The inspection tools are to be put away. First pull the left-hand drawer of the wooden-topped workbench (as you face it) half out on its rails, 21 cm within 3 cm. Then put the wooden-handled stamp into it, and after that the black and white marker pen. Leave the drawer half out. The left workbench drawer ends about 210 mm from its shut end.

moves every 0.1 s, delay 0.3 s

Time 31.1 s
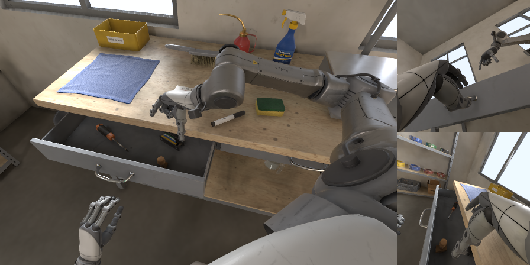C550 R479607351466594490428481567068t509492634i516606636m506547580r489543572e602576342 L438653306535514593514597480032t515474634i525425635m506425635r489425631e388626194

R547487522491508499500t502510500i500491500
R548486522492509500500t502510500i500490500
R547488522493509501500t502510500i500490500e530464471
R547497522494510503500t502510500i500489500e525470470
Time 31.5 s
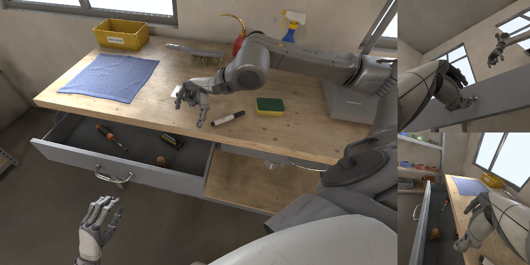C550 R498602360467593481436492576049t511505634i516592636m506547580r489543572e616561333 L438653306535514593514597480032t515474634i525425635m506425635r489425631e387626194

R547507521495510504500t502510500i500489500e522476470
R545516519497510504500t501509500i500494500e518488473
R539522516497510504500t501508500i500496500
R530519512498508503500t499498500i500496499
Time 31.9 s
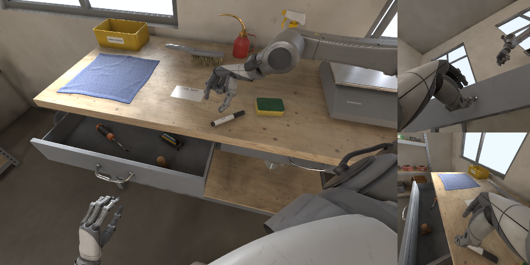C549 R517601369461589478447498585030t513517634i516579636m506547580r489543572e627547320 L438654306535514593514597480032t515474634i525425635m506425635r489425631e387626194

R520514508499505502500t500502499i501492498m500500498r500500498
R510507503500503501500t500501500i500499500m500500501r500500499
Rt501504500m500500501
Rt500501500i499501500
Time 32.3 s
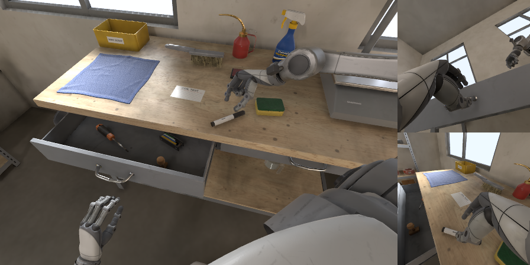C550 R530608376454587480457498590023t514521634i517573635m506547579r489543571e632549313 L438653306535514593514597480032t515474634i525425635m506425635r489425631e387626194

Rt500506499i500494499m500500498r500500499
Rt500501500i499501500m500500501r500500501
R500499499m500500501
R499505499t500499501
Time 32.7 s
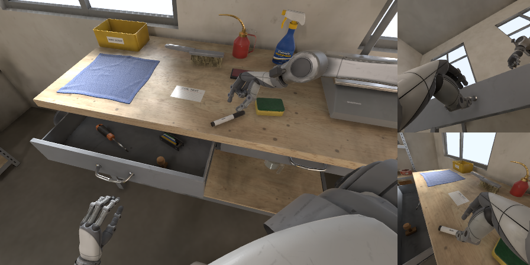C550 R531609376453586481458498591018t514525634i517573635m507547580r489543571e633549312 L438653306535514593514597480032t515474634i525425635m506425635r489425631e387626194

R497516498i500501500
R496524497500501500500
R496527497
R496525497
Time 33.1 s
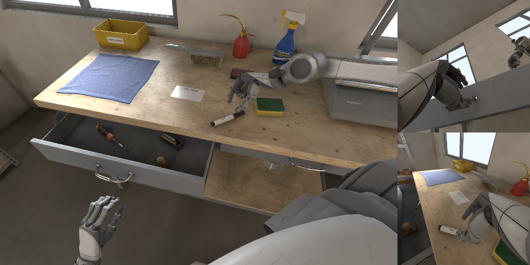C549 R530612376454586481458498591019t515526634i516575635m507547580r489543572e632552313 L438653306535514593514597480032t515474634i525425635m506425635r489425631e387626194

R497521498
R498514498
hold
hold
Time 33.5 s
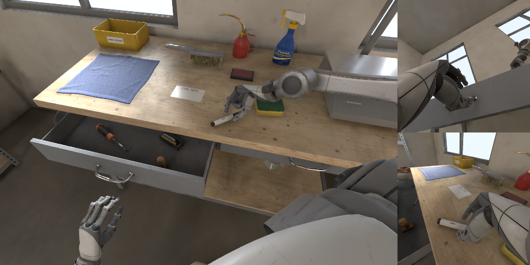C550 R529623375453586481459498591018t515526634i516575635m507547580r489543572e631560314 L438653306535514593514597480032t515474634i525425635m506425635r489425631e387626194

hold
R499501498t500501500i500499500
R498499498t501504500i500495500
L500499499
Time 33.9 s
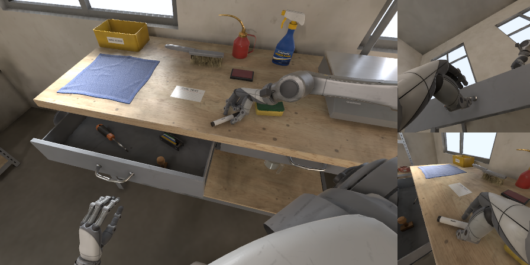C549 R529624376453586480459498591017t515527634i516575635m507547581r489543572e631561314 L438653307535514593514597480032t515474634i525425635m506425635r489425631e387626194

Rt501504500i500495500
Rt501504500i500495500
Ri500495500
Rt500503500i500495500
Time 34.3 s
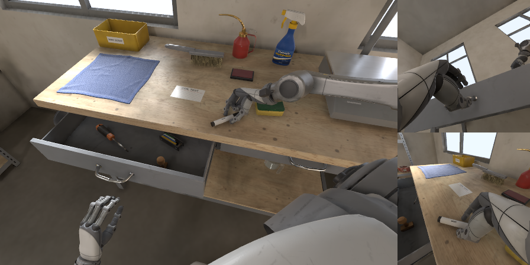C549 R528624375453586480459499591012t515530634i517570635m507547580r489543572e631560314 L438653306535514593514597480032t515474634i525425635m506425635r489425631e387626194

Rt500503500i500495500
Rt501504500i501495500
Rt500501500i500498500
Rt500506498i501493497m500500499r500500499
